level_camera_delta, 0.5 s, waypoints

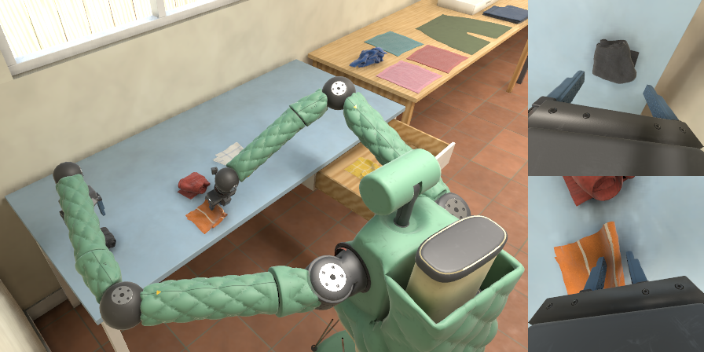R -201 1207 1207, -29 91 31, 75 1 66, 36. L -627 1090 1016, 0 100 1, -73 1 -68, 105. Base. Camera 2031, -1 66 75, 100 1 0

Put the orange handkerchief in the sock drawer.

R500502500500500500490 L500500500 B500500500
